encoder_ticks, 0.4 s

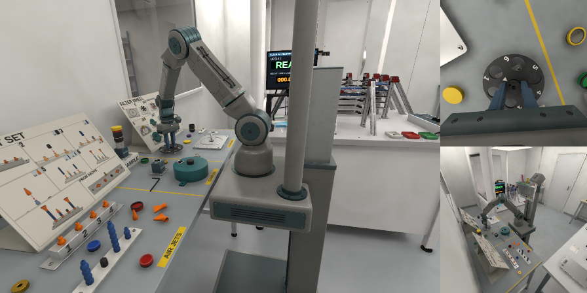R joints 3 35 -26 107 22 43 -22, 509 -196 37, -1 0 -100, 34 94 0, 28. Torso joints 513. Base. Camera -36 757 420, 26 -90 -35, -96 -26 -5
2087,2449,1750,3267,2297,2538,1797,28,513,0,0,2048

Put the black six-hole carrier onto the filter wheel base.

2093,2409,1727,3281,2279,2561,1807,0,513,0,0,2048
